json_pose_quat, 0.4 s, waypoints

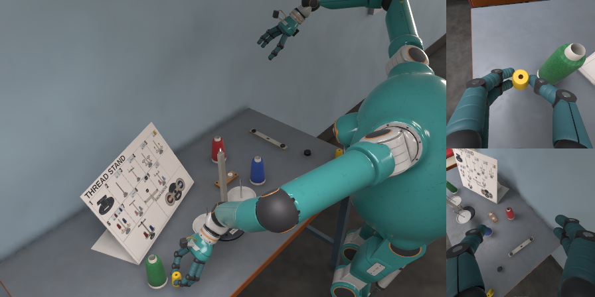R 541 -294 433, 57 43 -70, 60 -80 0, 114, tips 0 -66 146, 12 65 147, -12 65 146. L 498 538 83, 40 59 -70, 83 -56 0, 22, tips 0 20 146, 12 -18 146, -12 -20 147. Base. Camera 31 1092 1088, 37 -70 -61, -90 -43 -5
{"right": {"position": [0.541, -0.294, 0.433], "rotation": [0.123, -0.876, -0.289, -0.367], "gripper": 0.114, "thumb": [0.000, -0.066, 0.146], "index": [0.012, 0.065, 0.147], "middle": [-0.012, 0.065, 0.146]}, "left": {"position": [0.498, 0.538, 0.083], "rotation": [0.184, -0.813, -0.434, -0.341], "gripper": 0.022, "thumb": [0.000, 0.020, 0.146], "index": [0.012, -0.018, 0.146], "middle": [-0.012, -0.020, 0.147]}, "base": [0.000, 0.000, 0.000]}

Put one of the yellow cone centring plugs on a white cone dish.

{"right": {"thumb": [0.000, -0.067, 0.146], "index": [0.012, 0.065, 0.146], "middle": [-0.012, 0.064, 0.146]}, "left": {"position": [0.515, 0.533, 0.182], "rotation": [0.132, -0.869, -0.309, -0.364], "gripper": 0.008, "thumb": [0.000, 0.012, 0.143], "index": [0.012, -0.013, 0.145], "middle": [-0.012, -0.013, 0.145]}}
